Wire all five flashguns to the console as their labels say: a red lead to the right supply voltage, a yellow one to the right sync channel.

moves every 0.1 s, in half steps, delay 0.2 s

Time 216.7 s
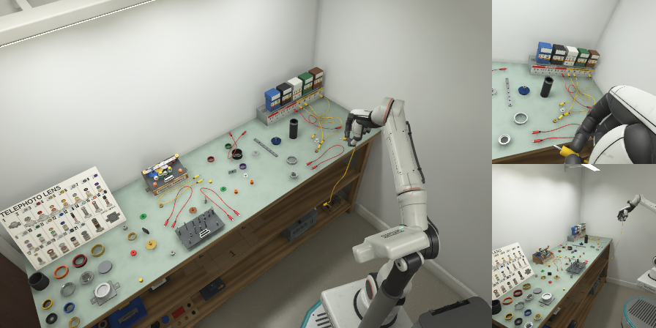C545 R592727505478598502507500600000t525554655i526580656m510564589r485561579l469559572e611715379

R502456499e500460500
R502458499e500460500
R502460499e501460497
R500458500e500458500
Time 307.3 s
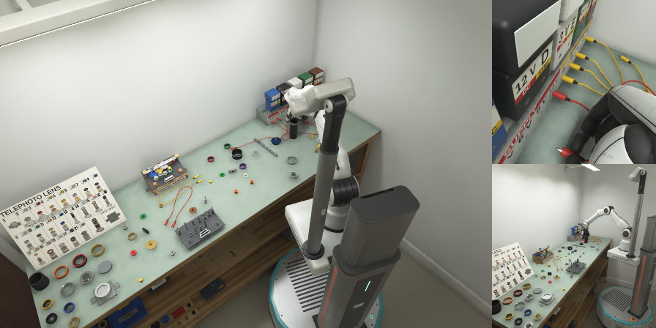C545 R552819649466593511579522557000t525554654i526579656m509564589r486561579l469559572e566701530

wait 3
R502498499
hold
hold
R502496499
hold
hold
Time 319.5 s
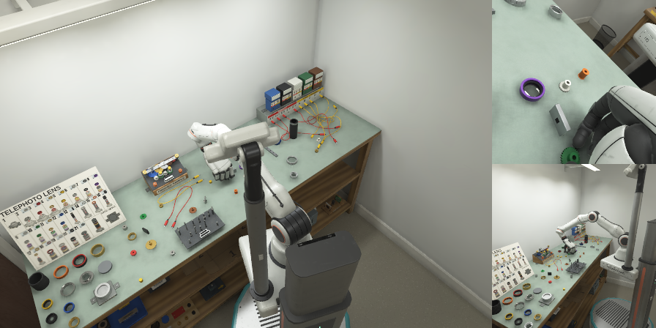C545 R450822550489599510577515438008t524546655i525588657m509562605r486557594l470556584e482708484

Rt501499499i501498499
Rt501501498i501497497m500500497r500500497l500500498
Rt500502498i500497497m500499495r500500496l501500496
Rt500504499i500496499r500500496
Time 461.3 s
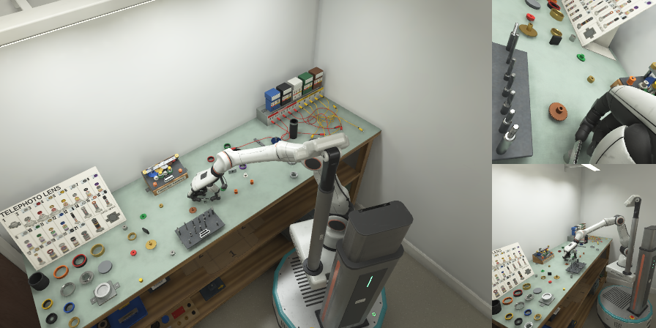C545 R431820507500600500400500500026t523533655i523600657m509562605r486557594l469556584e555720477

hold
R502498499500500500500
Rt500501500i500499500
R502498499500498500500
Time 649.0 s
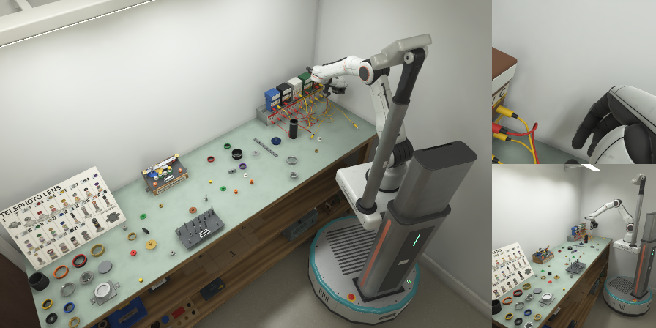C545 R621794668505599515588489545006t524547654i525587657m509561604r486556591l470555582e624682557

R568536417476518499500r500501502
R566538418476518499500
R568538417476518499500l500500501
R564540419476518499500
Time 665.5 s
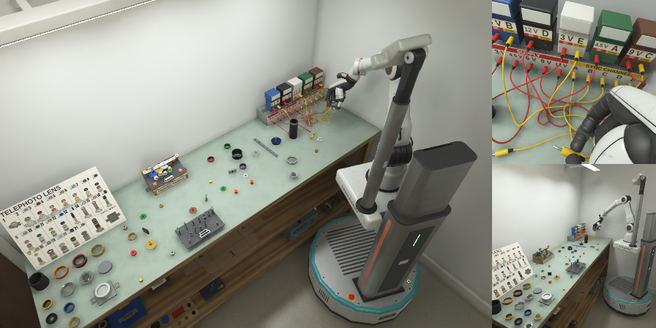C545 R607787636482589459472535589000t525554654i526580656m509564589r486561579l469559572e642671543

R452476515497546488500
R448482515500546488500
R447490514502546489500
R446494512505546489500
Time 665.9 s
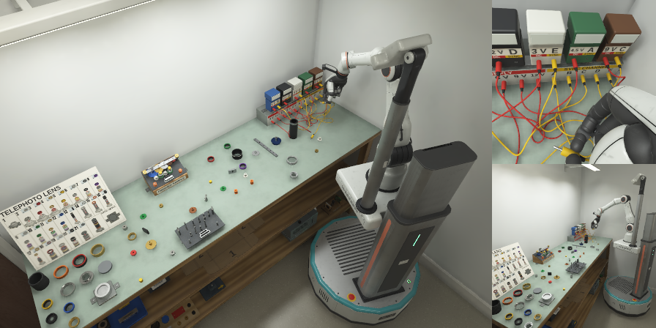C545 R596781641476589462508541591000t525554654i526580656m509564589r486561579l469559572e637671541

R444496513509548492500
R442500514513548494500
R440504511515546497500
R438510512518544498500
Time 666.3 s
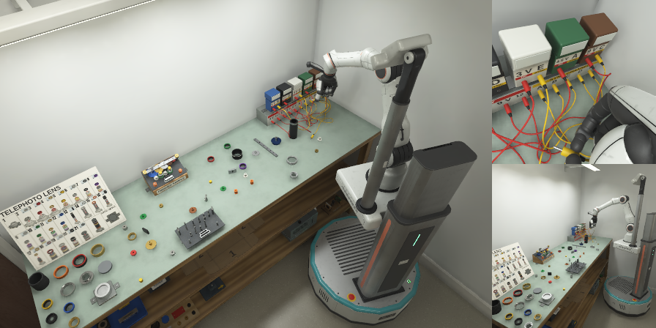C545 R584780645471593476542535584000t525554654i526580656m509564589r486561579l469559572e630672542

R438524512521544498500
R441538512522542500500
R450550511520536501500
R461552514517528501500
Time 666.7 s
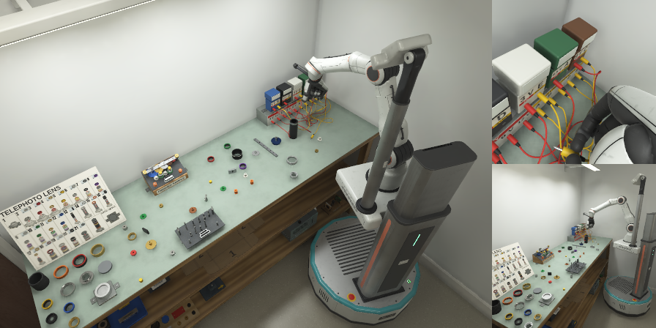C545 R568786650469595503571522567000t525554654i526580656m509564589r486561579l469559572e621676544

R474546515510516501500
R485536514
R496518508
hold
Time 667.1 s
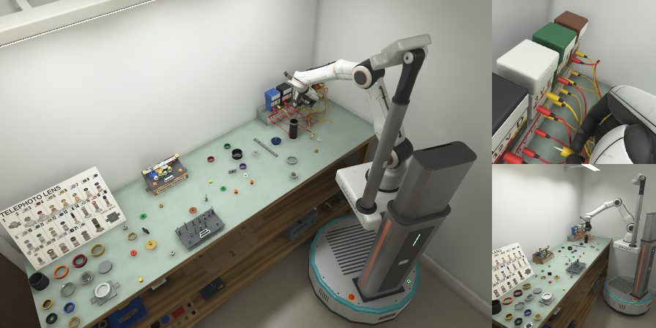C545 R562795654470594514580516558000t525554654i526580656m509564589r486561579l469559572e613682550

hold
Rt501507497i501493497
Rt501504498i500496498
R502498499
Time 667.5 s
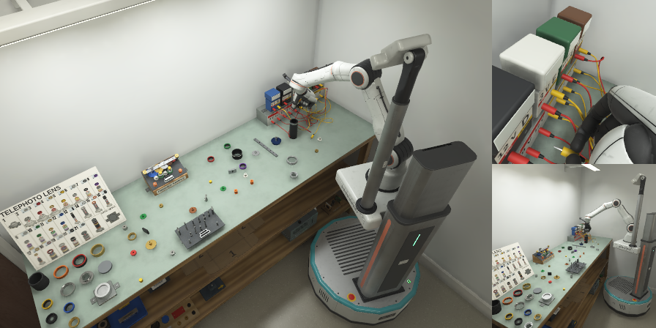C545 R561797655470594514580517558000t525554654i526580656m509564589r486561579l469559572e613682550

Ri501496498
hold
R494496509496504498500
R479492530489512495500
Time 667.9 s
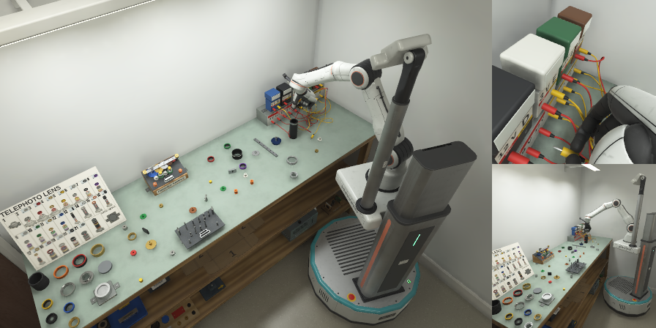C545 R561797655470594514579517558000t525554654i526580656m509564589r486561579l469559572e612682550

R472492538488514493500t501505498
R475496531t501506497i501494497l501500501
R483496521t501507497i501493497
R491496515500500500500t501508496i502492496
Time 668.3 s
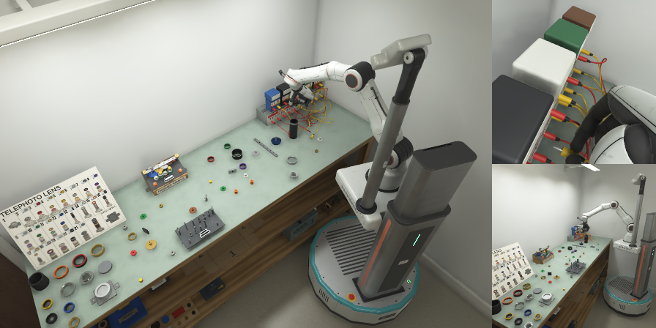C545 R557796661474596510584517551000t525554654i526580656m509564589r486561579l469559572e606691558

R494496513t500507497i501493497
R497498509t500504498i500496498
R496498505501500502500
R498498504
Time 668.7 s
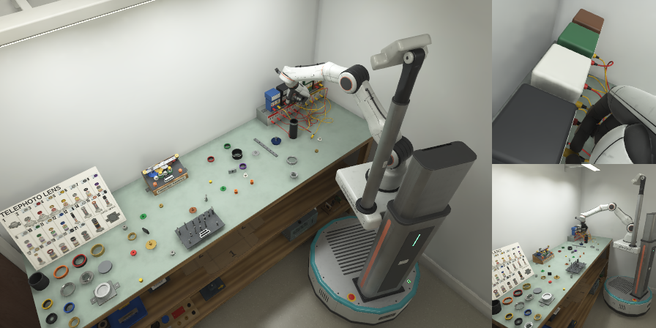C545 R554796664475596510584517551000t524554654i526580656m509564589r486562580l469559572e605694560

R498498504
R498498504t501505498i501494497
R498498504t502507497i502493496
Rt502508497i502492496
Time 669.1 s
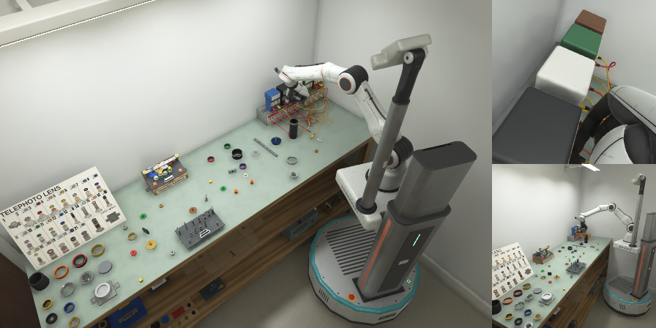C545 R554796665474596510584517551000t524554654i526580657m509564589r486562580l469559572e604695561

Rt502509496i502491495
Rt502510496i501490495
Rt502510495
hold
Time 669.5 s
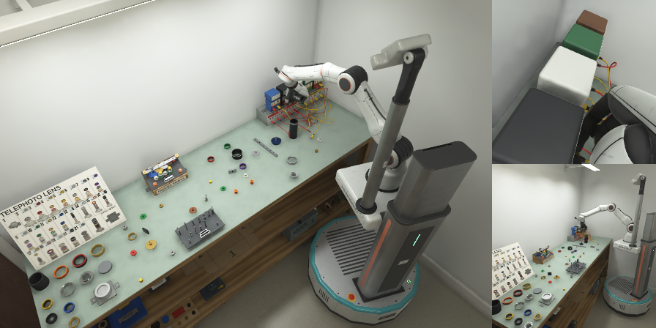C545 R553796666474596510584517551000t524555654i526580656m509564589r486562580l469559572e604695561

R500496500t503516492i503484491m500500501r500499500
R498496501t504521489i504480488
R498496504i504479487r499500500
R496496505501500502500t504521488
R496496508m500500499
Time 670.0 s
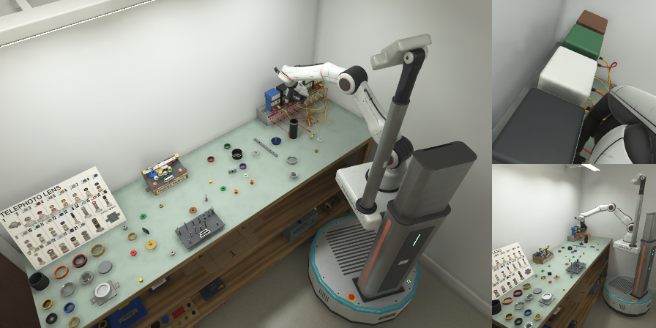C545 R553796666474596510584517551000t524556654i527580657m509564590r486561580l469559572e604695561

R494494509r500500499
R490494511503498501500
R489494512
R490494511
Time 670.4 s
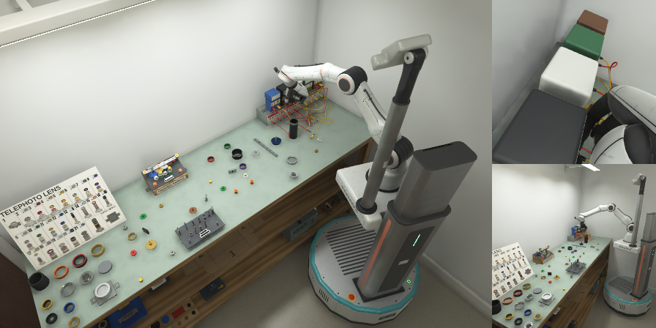C545 R553796667474596511585517551000t523556654i528580657m509564589r485561580l469559572e604696562

R492494510
R492494510
R491494508501498502500
hold
hold
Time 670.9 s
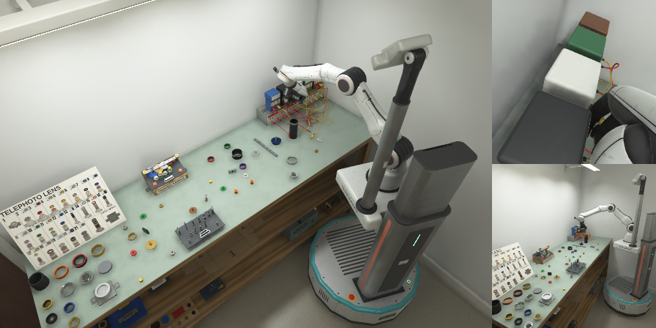C545 R552796668474596511585517550000t522556654i528580657m509564589r486561580l469559572e603697562

R497494502
R502494496
R501494494
Rt503516491i501483490
R499494498t501505497i500494497
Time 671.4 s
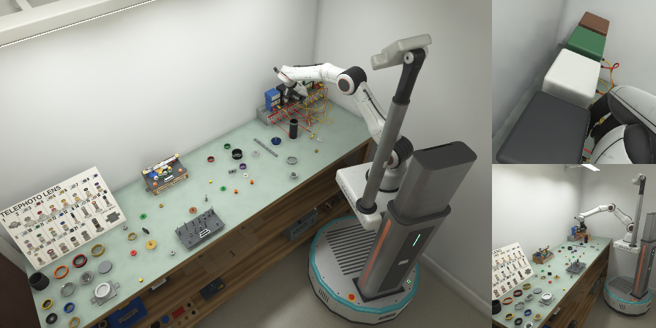C545 R552796667474596511584517551000t523556654i528580657m509564589r486561580l469559572e604696561

Rt500499500i502500500
Ri502501500
R501494497t500498500i501502500
R508482490t500497500
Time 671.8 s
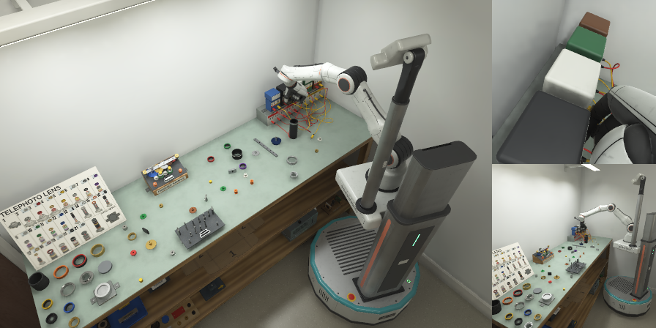C545 R552796667473596511584517551000t523555654i527582657m509564589r486561580l469559572e604695561

R520466482497498499500
R530452476488482500500t500499500i500500499
R533452474478464500500t500497500i499502499m500499506r500497504l501498503
R535462473473452499500t501495501i498504500m500499508r501496505l501496505
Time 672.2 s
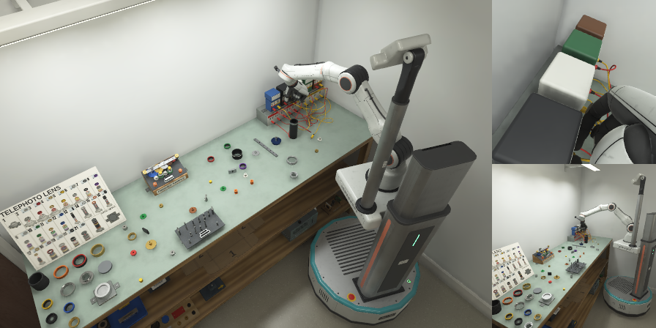C545 R555790664473596506581519555000t523552654i528583657m509564589r486561580l469559572e607690558

R533476471469446501500i498503500m500500508r500498508l500499506
R533484471471442503500t501497500m500500508r500499506l500499504
R535488473474440505500m500499507
R532494472477440508500m500500503r500500503l501500502
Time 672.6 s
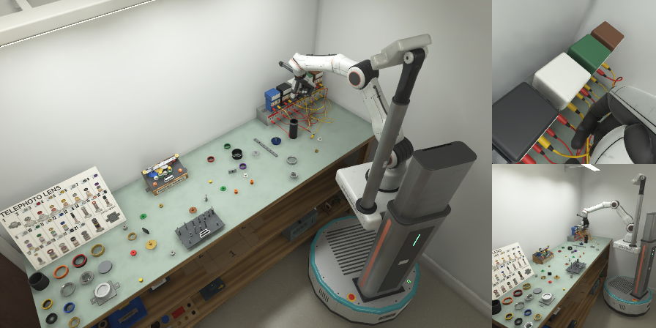C545 R562784656477594476554534577005t524548655i525587657m509563599r486557588l469556579e615685557

R529498471479438512500m500500503r500500503l501500502
R526500471483436514500r500500503l501500502
R524502470487436516500r500500503l500500502
R522506469489436517500m500500501l500500503
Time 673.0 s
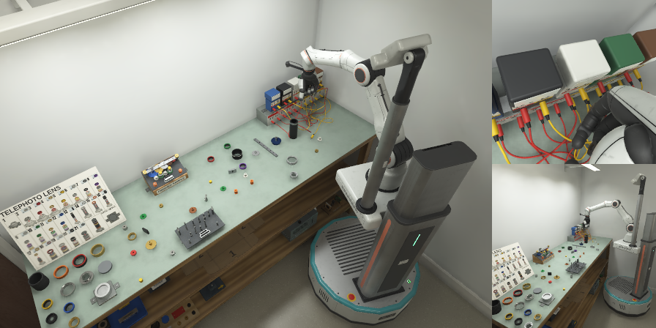C545 R568783649486588454517548586006t524547654i525587657m509562604r486557591l469556581e621684559

R521508467493438519500
R520512465495438522500
R519514466499438524500l501500501
R516518463500438526500
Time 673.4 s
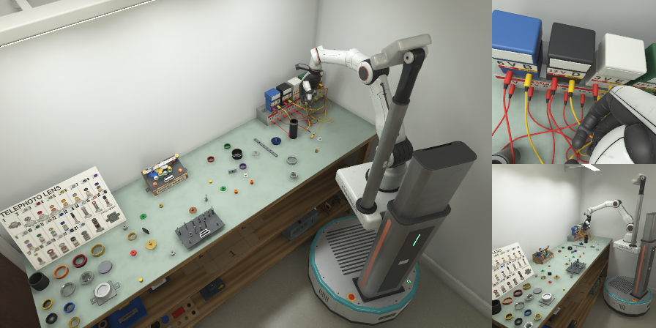C545 R573784642500584445469552580006t524547654i525587657m509562605r486557594l469556584e625684560

R515518461503440527500
R517522460507442529500
R516524459509444532500
R516528456513446534500
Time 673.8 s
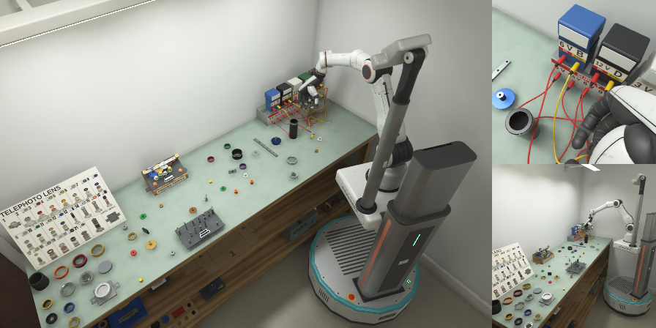C545 R576789634509586449428541556006t524547654i525587657m509562605r486557594l470556585e629683560

R518530455514450536500
R520534454515456533500
R518538455515464531500
R515538464510476522500
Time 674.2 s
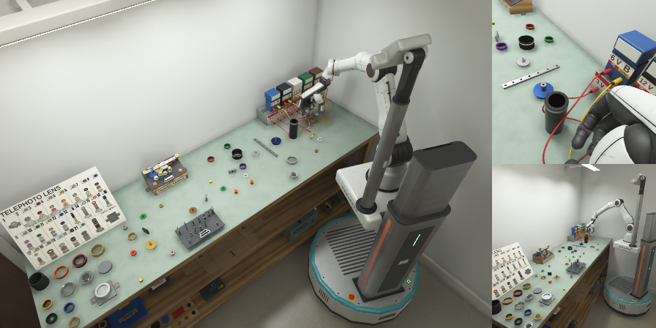C545 R579795626505593463404514524006t524547654i525587657m509562605r486557594l470556585e633681559

R510534479503488512500
R505522489
hold
hold
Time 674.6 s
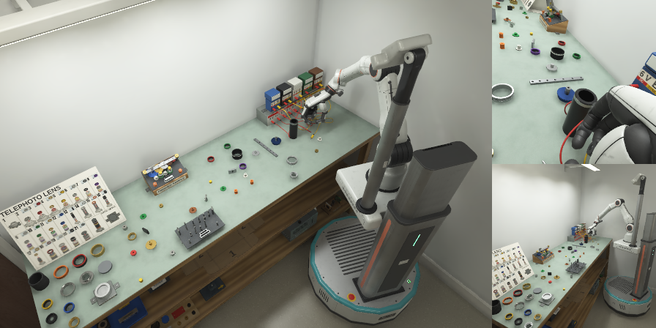C545 R581803620497595470400499509006t524547654i525587657m509562605r486557594l470556585e634682561

hold
R500504474500506500500
R498510453500512500500
R497520452
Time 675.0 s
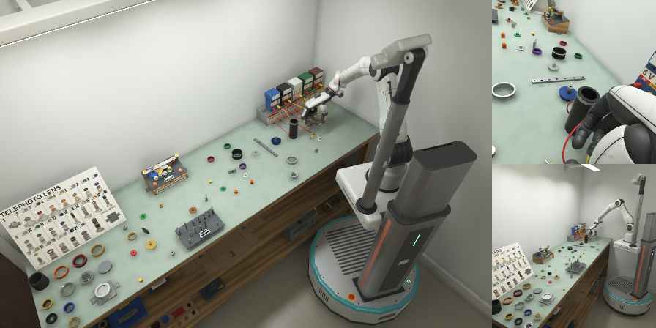C545 R581804618496595469401500511006t524547654i525587657m509562605r486557594l470556585e634681559

R497532466
R498544482
R501546494
R503538508
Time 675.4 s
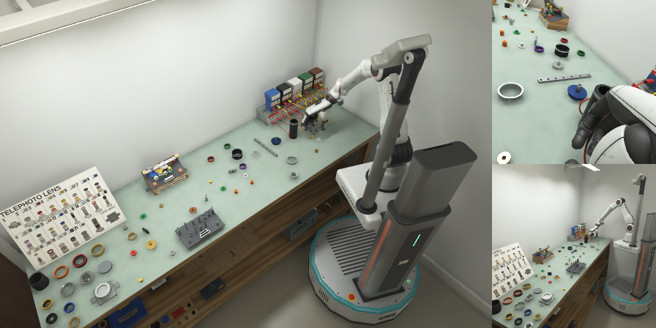C545 R580812611495595469401500514006t524547654i525587657m509562605r486557594l470556585e634680558

R504530514
R505520518
R506514520
R504512517
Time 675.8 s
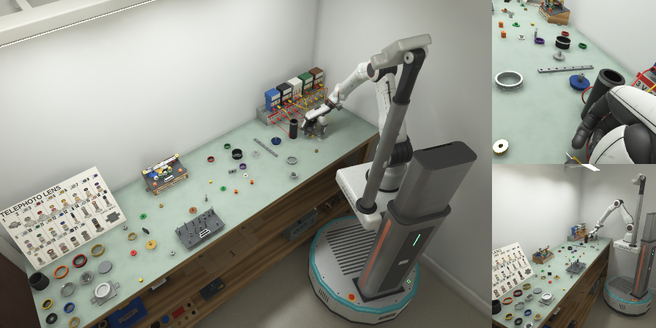C545 R580818614495595469401500514006t524547654i525587657m509562605r486557594l470556585e633685564

R502514513
R502516506
R502512503
R503510501
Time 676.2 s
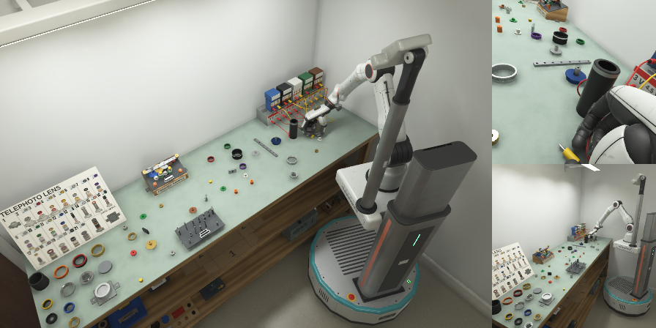C545 R581822617495595469401500514006t524547654i525587657m509562605r486557594l470556585e633688567

R502506499
hold
R501500497
hold
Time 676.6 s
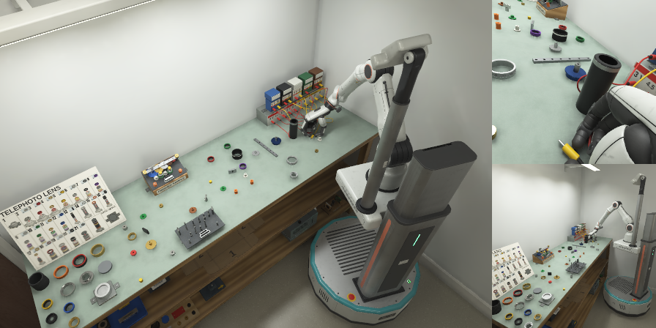C545 R581824617495595470401500515006t524547654i525587657m509562605r486557594l470556585e632689568

hold
Rt500500501
Ri499499500
hold
R502502499t501500501
hold
Rt500499501
R501500497t500504500i501495500
hold
Ri501495500
R501502497t500499500i499500500
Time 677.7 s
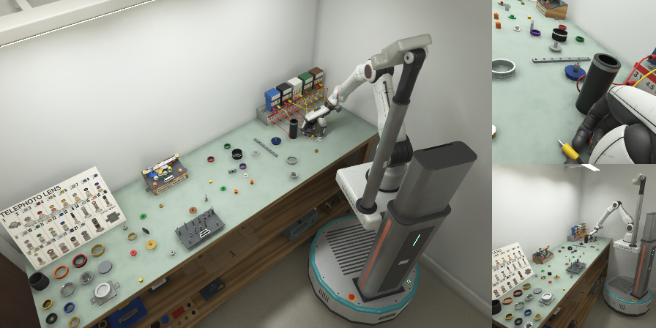C545 R581824617495595470401500515002t525549654i526584657m509562605r486557594l470556585e632689568

Rt500502499i500496498m500500499r500500499l500500499
R501500497t500507497i501492496m500500495r500500496l500500496
Rt501510496i502489495l501500496
Rt501510496m500500495r500500496l501501496
